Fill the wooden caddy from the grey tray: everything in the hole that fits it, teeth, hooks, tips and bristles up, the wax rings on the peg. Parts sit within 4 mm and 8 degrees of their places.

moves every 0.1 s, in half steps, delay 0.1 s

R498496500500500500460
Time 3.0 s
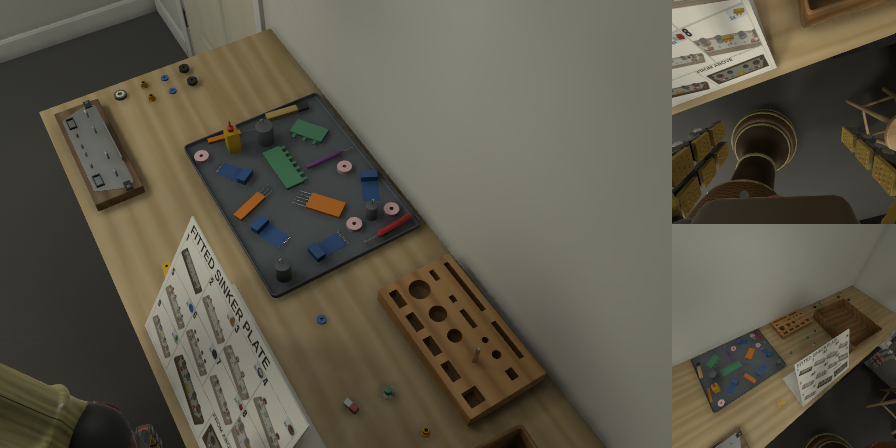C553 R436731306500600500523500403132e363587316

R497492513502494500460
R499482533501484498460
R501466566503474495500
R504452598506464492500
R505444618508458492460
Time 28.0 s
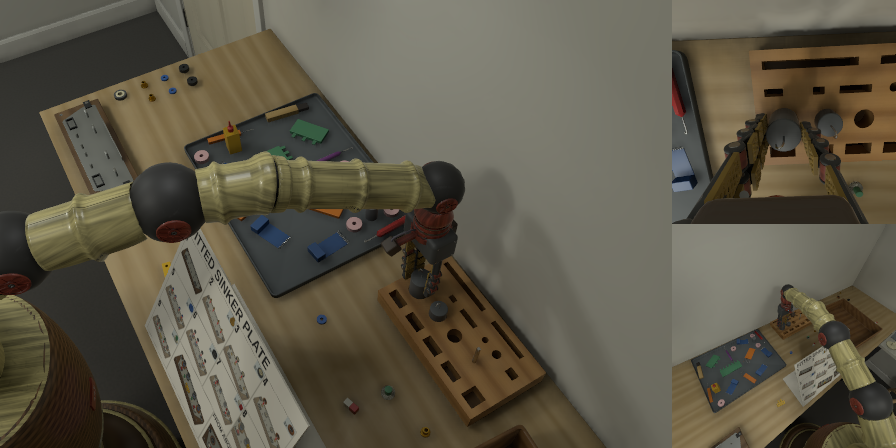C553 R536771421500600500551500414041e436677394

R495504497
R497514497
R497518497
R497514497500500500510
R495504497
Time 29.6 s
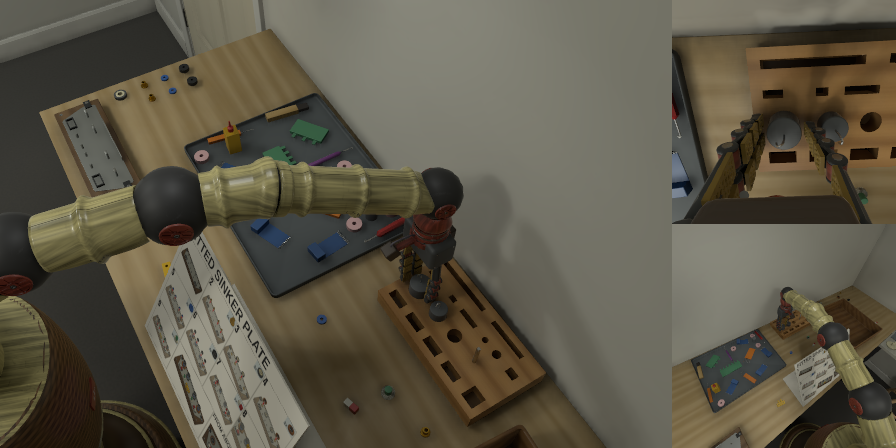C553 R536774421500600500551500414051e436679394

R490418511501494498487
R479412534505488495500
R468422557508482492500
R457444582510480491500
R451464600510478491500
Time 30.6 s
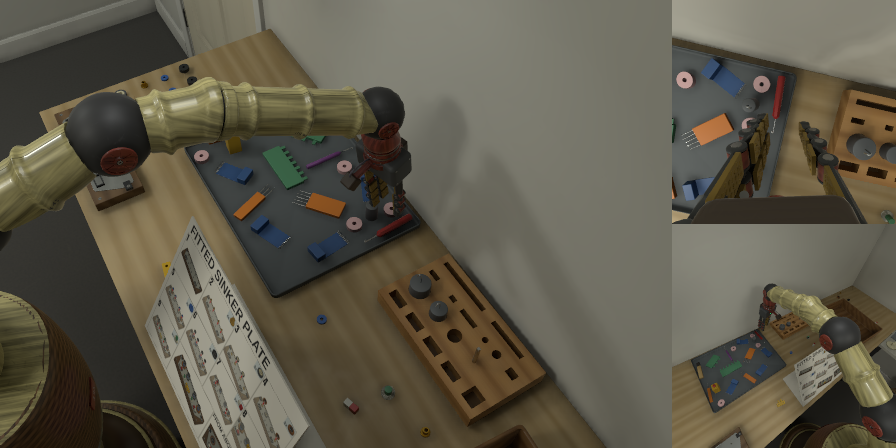C553 R519755458512598514573500432038e420655405

R466544567508484492500
R479538540507488494500
R488526519505492495500
R495512503503496497500
hold
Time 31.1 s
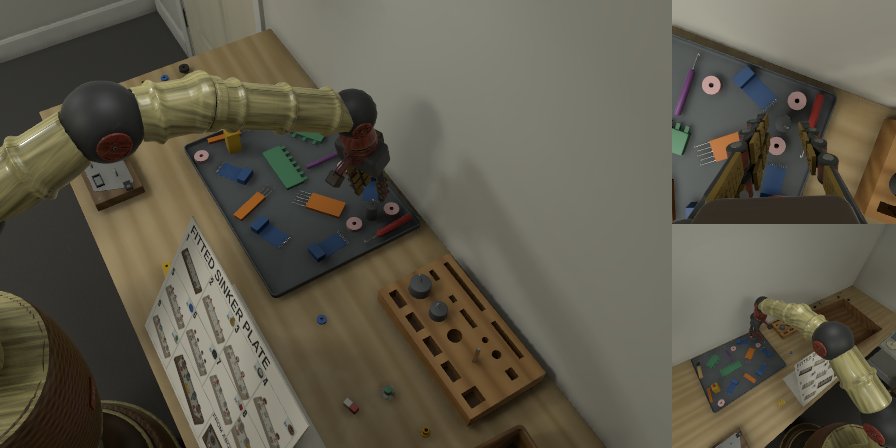C553 R513765471516597520580499440038e416655410

hold
hold
R498506499500502500500
R498516499500504500500
R498532499500506500500
R499540496
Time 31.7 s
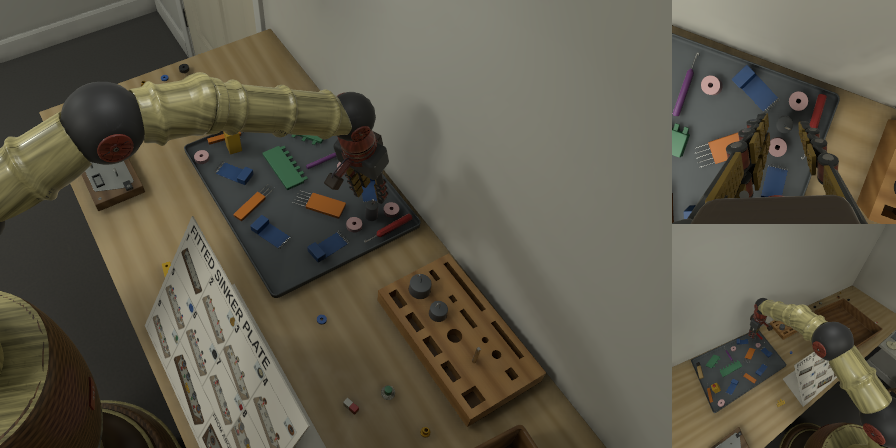C553 R512766471516597520580499440038e416656411

R499540496
R500530498
R498520499502500500500
R497512497
R499504496
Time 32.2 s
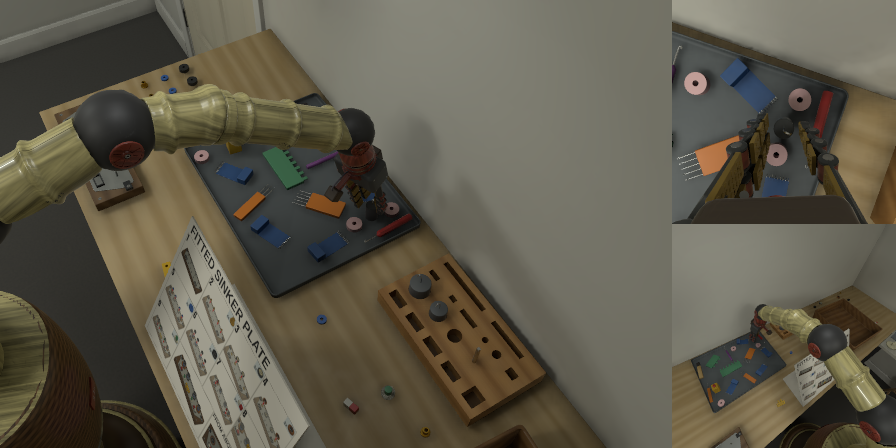C553 R513776471516597520579500438038e418661412

hold
R498496499
R498494499500500500477
hold
hold
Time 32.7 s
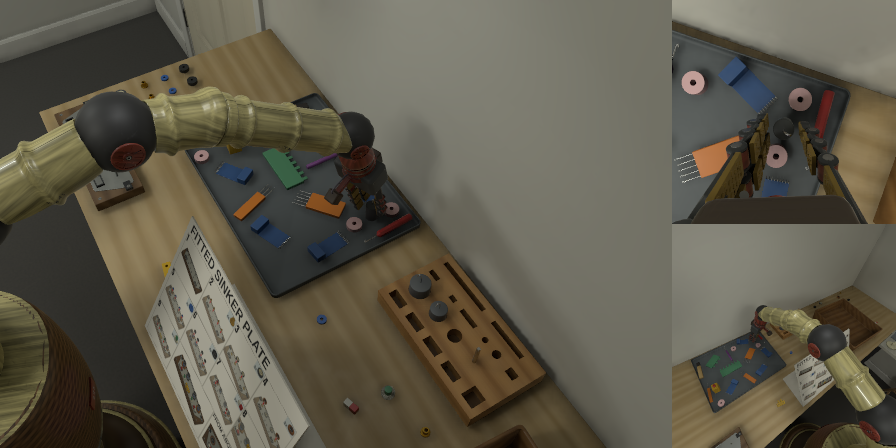C553 R513777471516597520579500438038e418662412

hold
hold
hold
hold
hold
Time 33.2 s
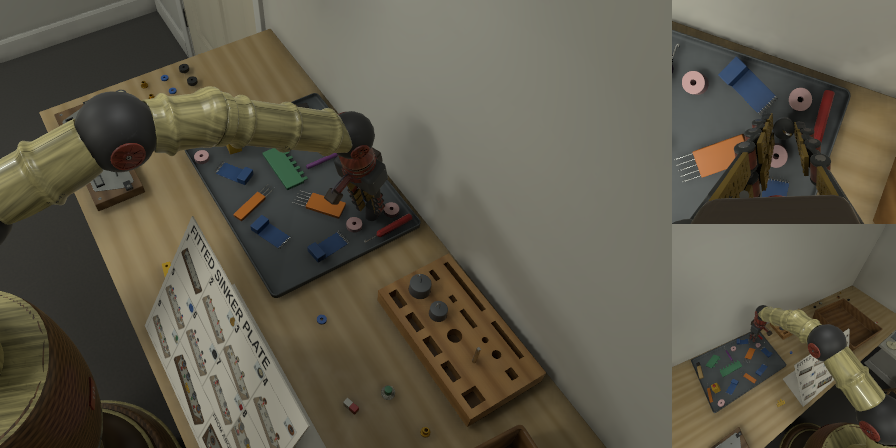C553 R513777471516597520579500438026e418662412

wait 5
R498494499
hold
hold
R499484496500502500500
R500472492500504500500
R507450478500508500500
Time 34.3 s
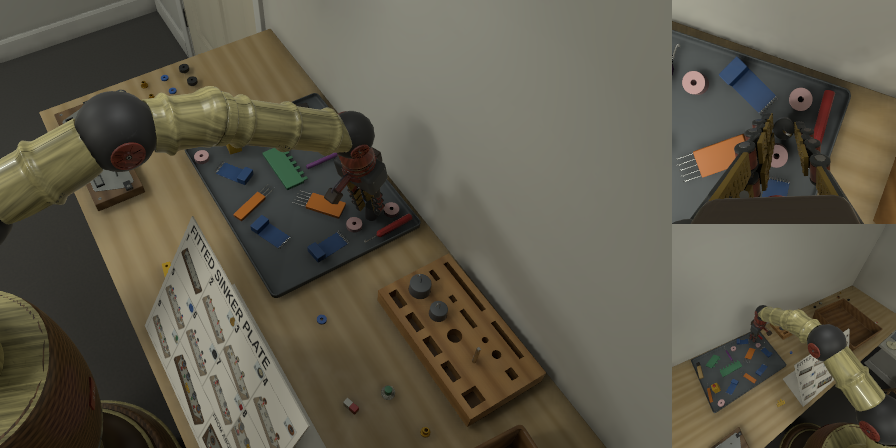C553 R513777471516597520578500438026e418661412

R515436459500512500500
R525426441502514500500
R531426429500516500500
R537430420500518500500
R538432417500518500500
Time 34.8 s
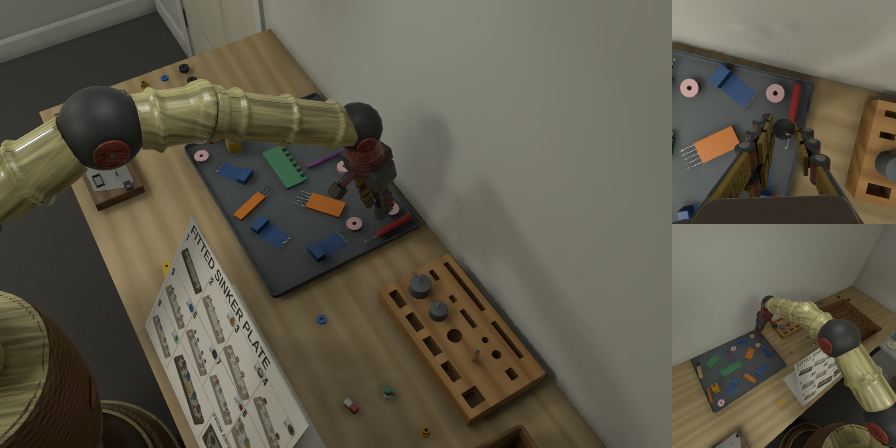C553 R518762460519596519571500430026e417653405

R539438413500518500500
R541438412500516500500
R540444408498516500500
R542450406498516500500
R544456406500518500500
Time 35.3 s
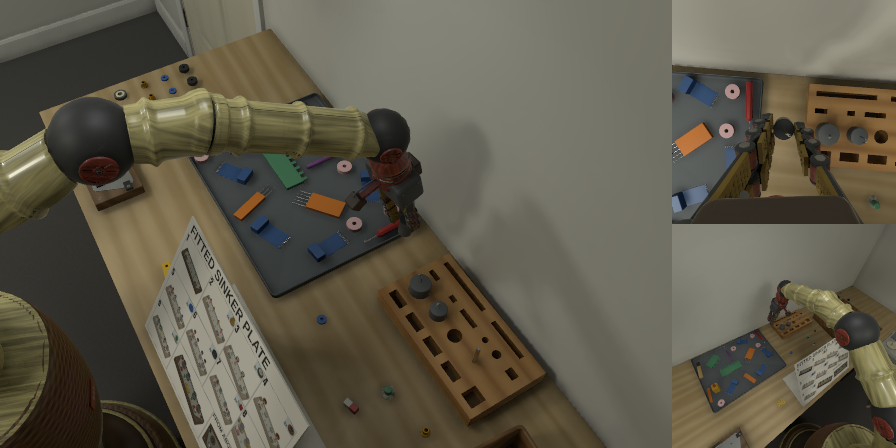C553 R528747439521597516560500420026e418648395

R545464403500518500500
R547476401500518498500
R545490401500518498500
R541512404500518500500
R541532412500518500500
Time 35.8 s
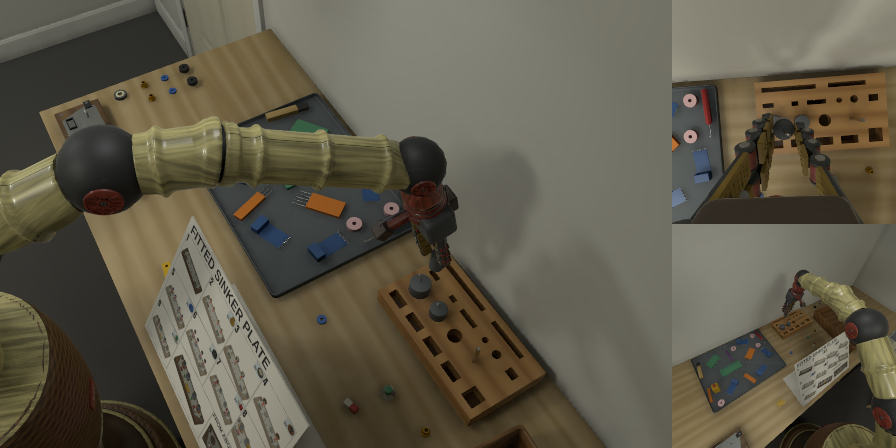C553 R541740414523597512547500412026e423651385

R532558427500518498500
R524576443500518498500
R512582464498516499500
R506576480498514499500
R500558492500510498500
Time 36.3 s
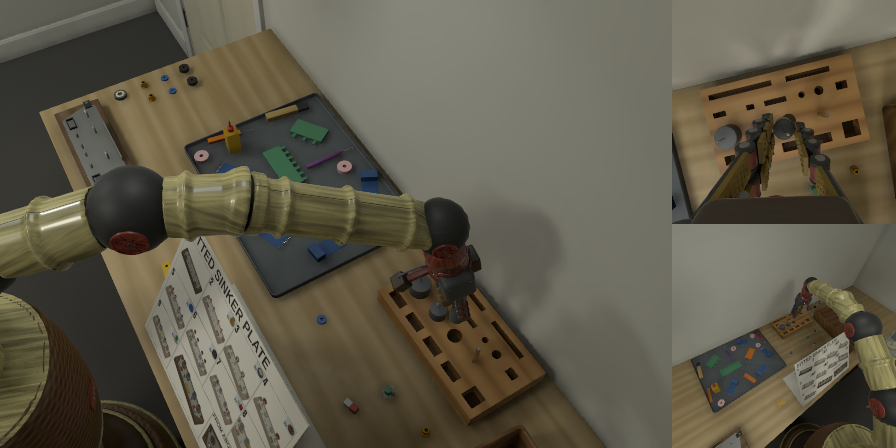C553 R549756397524597509533501405026e431661378

R497534497500506498500
R498512499
hold
hold
hold
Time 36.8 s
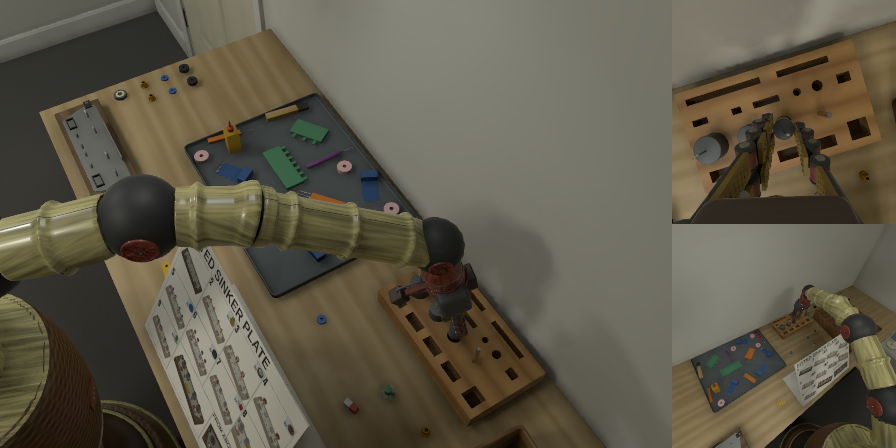C553 R550765396525597507528500404026e432665379

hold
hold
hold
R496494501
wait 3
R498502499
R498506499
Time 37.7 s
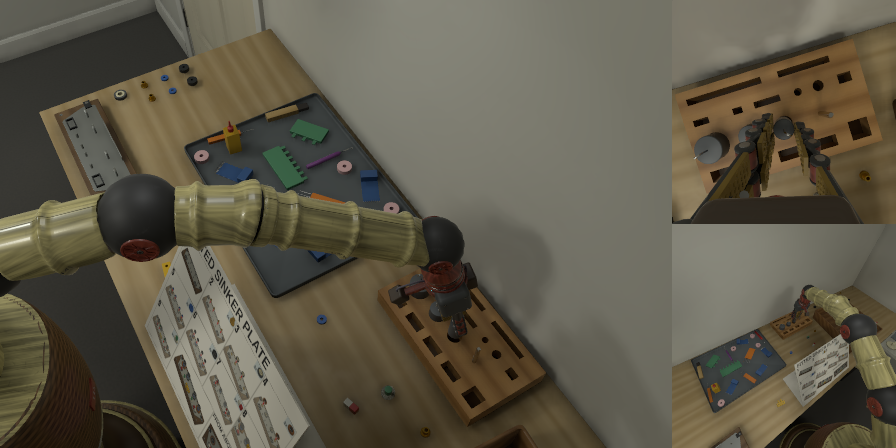C553 R549765396525597507528500404026e432665379

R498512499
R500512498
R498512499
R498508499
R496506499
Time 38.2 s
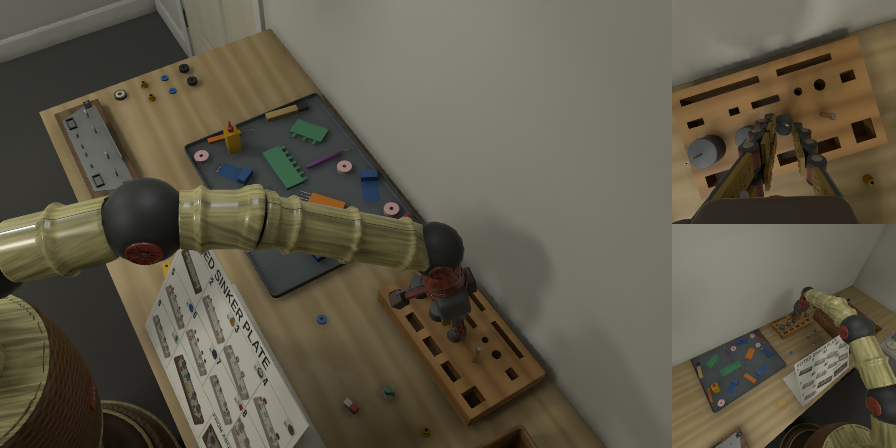C553 R550769396525597507528500404015e433666379

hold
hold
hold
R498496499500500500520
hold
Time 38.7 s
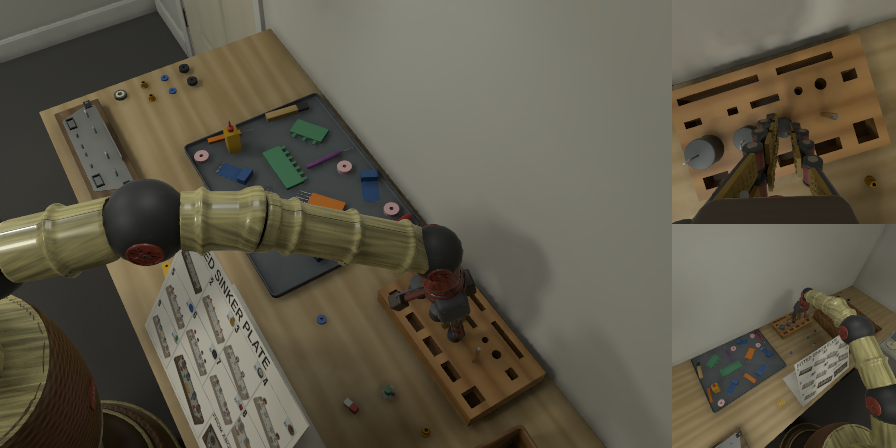C553 R550770396525597507528500404015e433667379

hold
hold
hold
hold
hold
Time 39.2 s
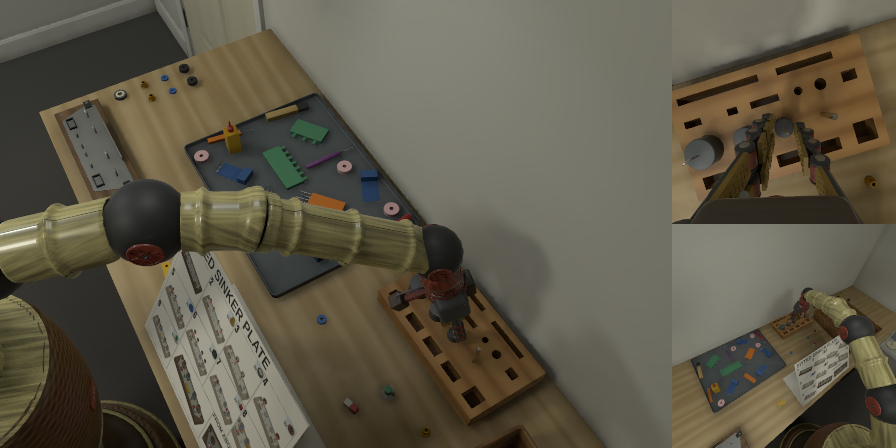C553 R550770396525597507528499404030e433667379

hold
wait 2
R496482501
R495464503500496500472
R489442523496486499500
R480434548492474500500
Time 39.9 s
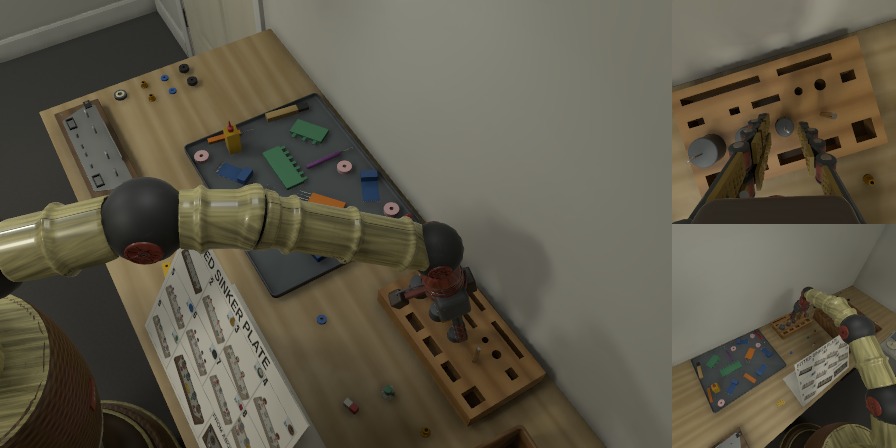C553 R550767396525597507529499404035e433665379

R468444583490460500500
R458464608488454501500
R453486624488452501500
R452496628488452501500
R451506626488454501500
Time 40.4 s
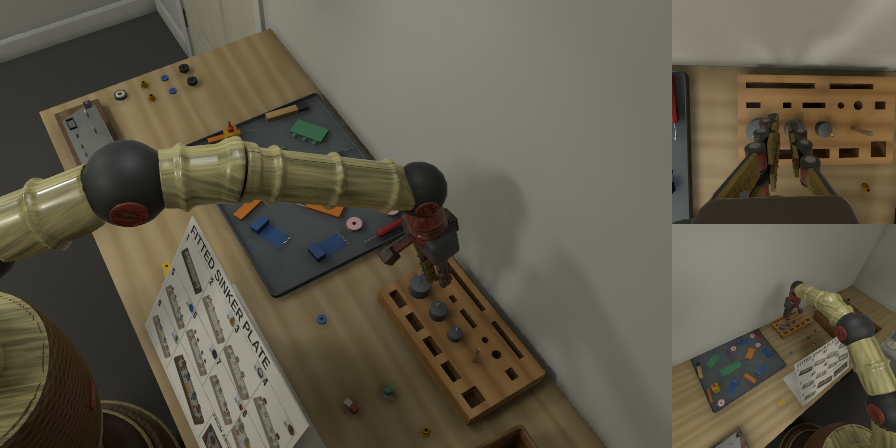C553 R542757418523597506558491419007e427658389

R451512624490456500500
R453514624489456498500
R452516622489456498500
R452520622489454498500
R452526622490454500500
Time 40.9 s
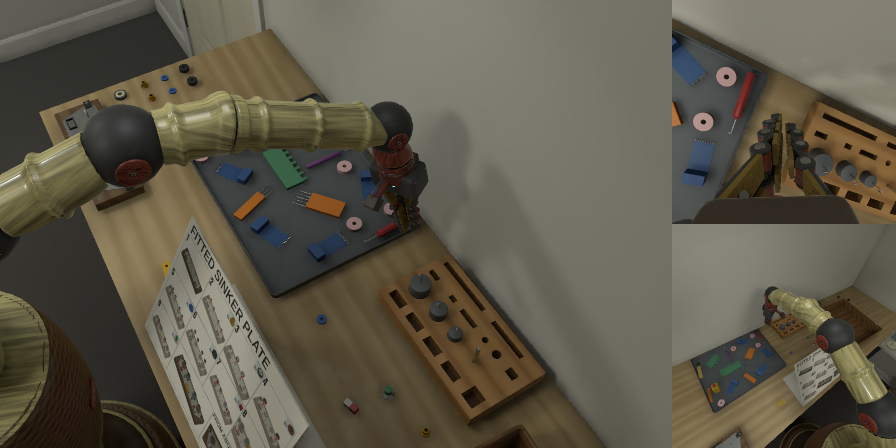C553 R530760451522598504585483450004e422661406

R454534620490454500500
R455538617489454498500
R459546604491456498500
R465548586491458498500
R476542555493468497500
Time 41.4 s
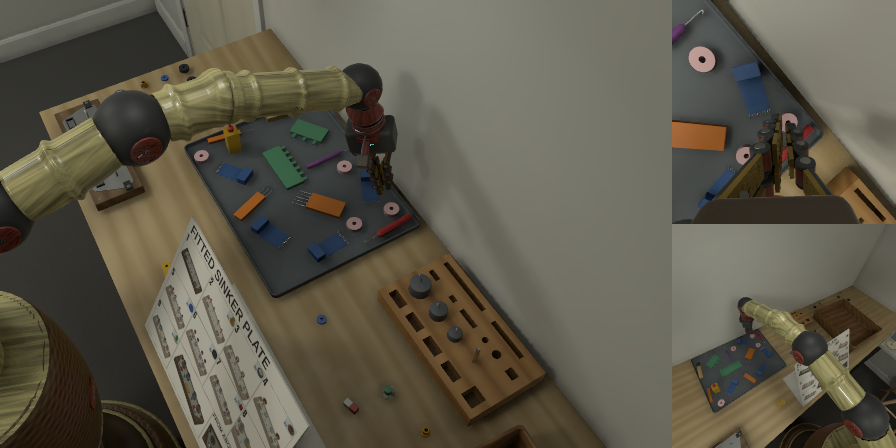C553 R518770482521598502597479490004e419672423

R486530530496478499500
R496512507500488498500
hold
hold
hold
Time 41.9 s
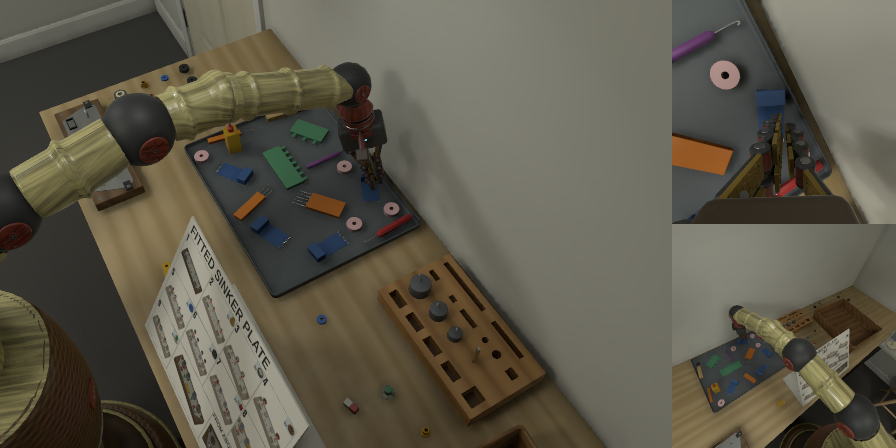C553 R515778490522598502597478508004e419678429

R498498499
hold
R498502499
R497514497500502500500
R497524495
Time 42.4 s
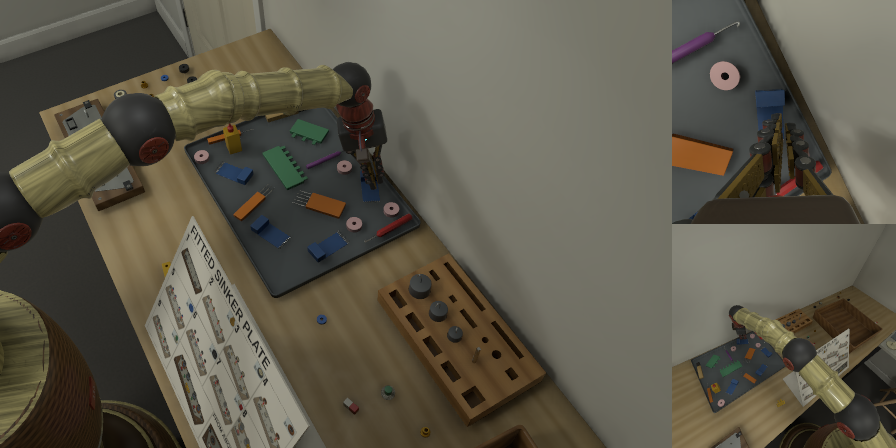C553 R515778490522598502597478508004e419678429

R499528494
R499524496
R497522497
R497514497
R497504497
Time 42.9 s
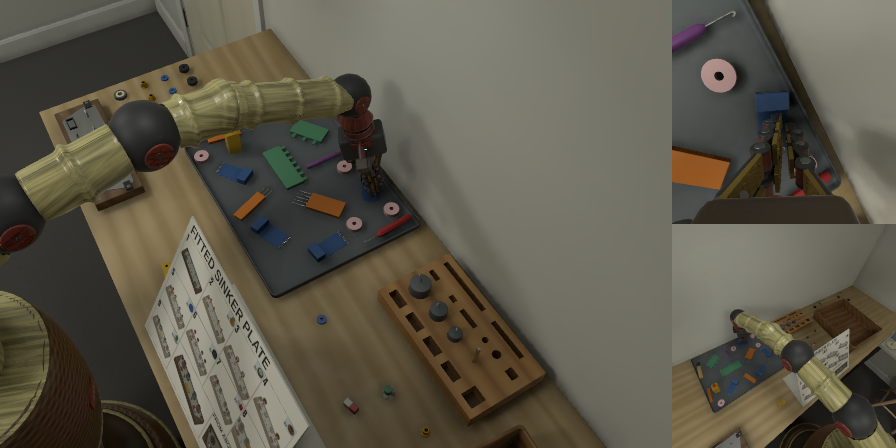C553 R515785490521598502597479507004e420683429

R489504496
R476504495
R472504496
R479502497
R489494496
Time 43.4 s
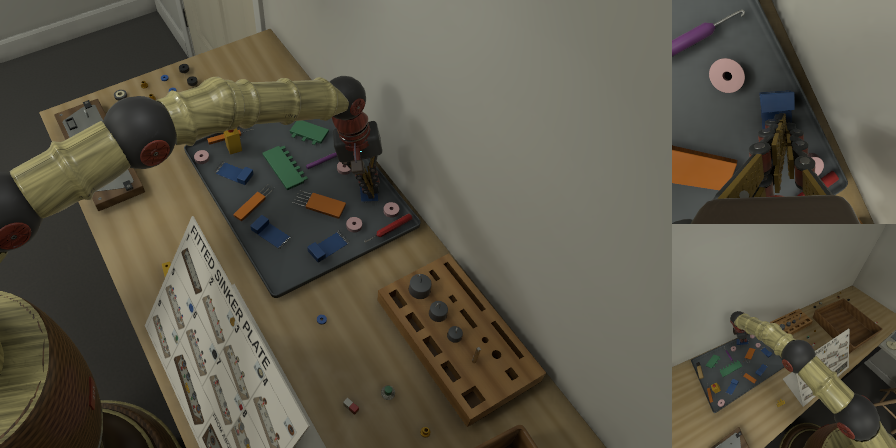C553 R513786490522598502597478507003e418680429

R495482497
R498472499503500505500
R497466503511500510500
R493468506525498519540
R489468513541496527540
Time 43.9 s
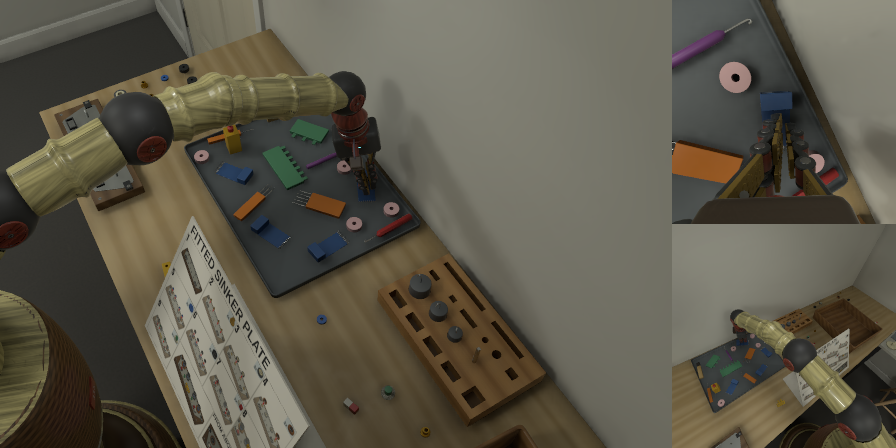C553 R512782491519598504598481507004e418677428

R491464516550494529540
R491466516547494524540
R493476512534496515540
R495488505518498508540
R496494499507500503535
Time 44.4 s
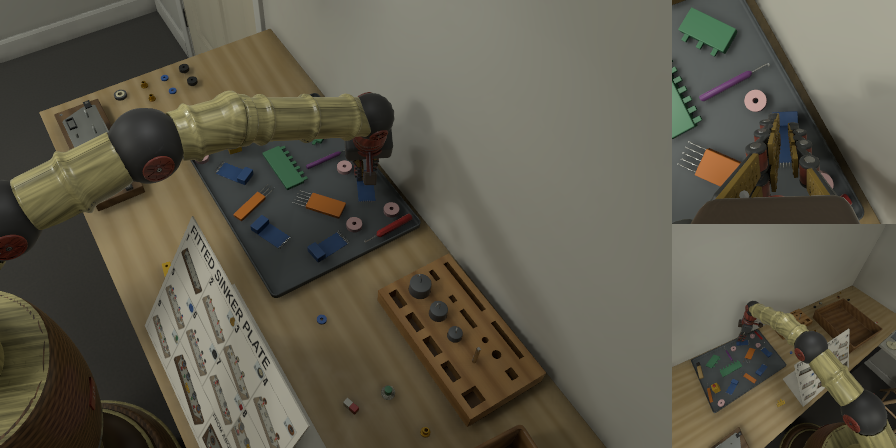C553 R510775495499593538600498508014e424676418

hold
hold
hold
hold
hold
